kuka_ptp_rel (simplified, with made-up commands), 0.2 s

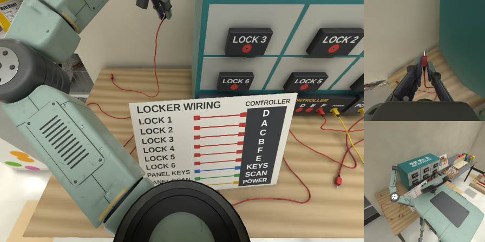R joints -54 108 68 85 -92 -81 -2, 868 54 326, 56 -10 -82, -49 -84 -22, 12. Torso joints 601. Base. Head 0 53. Camera 230 0 561, 60 0 -80, 0 -100 0

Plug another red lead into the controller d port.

PTP_REL {A1 -1.30, A2 1.38, A3 -5.15, A4 1.58, A5 2.86, A6 0.48, A7 -7.45}
GRIP(0.0)
